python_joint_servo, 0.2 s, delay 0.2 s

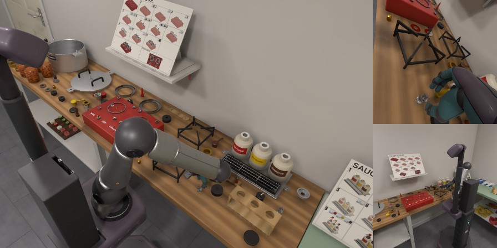R joints 80 24 39 113 28 53 -112, 376 -182 63, 0 0 -100, 64 76 0, 31, tips 15 24 124, 24 70 125, 7 70 125, -10 40 66, -21 39 60. Torso joints 615. Base. Camera -200 -519 942, 60 46 -65, 64 -77 5
arm.servo_j([1.399, 0.427, 0.676, 1.972, 0.485, 0.931, -1.946])
arm.gripper.move(0.031)
arm.move_thumb(0.015, 0.024, 0.124)
arm.move_index(0.024, 0.070, 0.125)
arm.move_middle(0.007, 0.070, 0.125)
arm.move_ring(-0.010, 0.040, 0.066)
arm.move_little(-0.021, 0.039, 0.060)
torso.move(0.615)
base.move(0.000, 0.000, 0.000)

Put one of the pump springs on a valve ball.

arm.servo_j([1.401, 0.442, 0.673, 1.984, 0.481, 0.912, -1.961])
arm.move_ring(-0.010, 0.041, 0.065)
arm.move_little(-0.021, 0.039, 0.059)
